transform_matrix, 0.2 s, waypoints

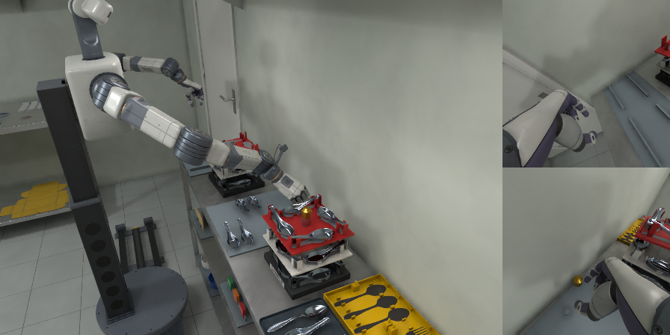R 647 -469 91, 47 16 -87, 30 -95 0, 25, tips 15 19 124, 15 74 125, 6 44 74, -10 40 66, -21 39 59. L 491 303 291, 0 1 -100, -100 0 0, 19, tips 15 -23 124, 15 -70 126, 6 -43 73, -10 -40 66, -21 -39 59. Base. Camera 8 -1467 847, 35 81 -46, 90 -42 -5
right matrix: 0.826 0.304 0.474 0.647 0.261 -0.953 0.156 -0.469 0.499 -0.005 -0.867 0.091; gripper: 0.025; thumb: 0.015 0.019 0.124; index: 0.015 0.074 0.125; middle: 0.006 0.044 0.074; ring: -0.010 0.040 0.066; little: -0.021 0.039 0.059
left matrix: -0.004 -1.000 -0.002 0.491 -1.000 0.004 0.006 0.303 -0.006 0.002 -1.000 0.291; gripper: 0.019; thumb: 0.015 -0.023 0.124; index: 0.015 -0.070 0.126; middle: 0.006 -0.043 0.073; ring: -0.010 -0.040 0.066; little: -0.021 -0.039 0.059
base: 0.000 0.000 0.000

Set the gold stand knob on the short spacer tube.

right matrix: 0.854 0.165 0.494 0.676 0.142 -0.986 0.083 -0.513 0.501 -0.001 -0.866 0.055; middle: 0.006 0.043 0.073; ring: -0.010 0.040 0.065
left matrix: -0.007 -1.000 -0.002 0.491 -1.000 0.007 0.008 0.303 -0.008 0.002 -1.000 0.291; middle: 0.006 -0.044 0.073
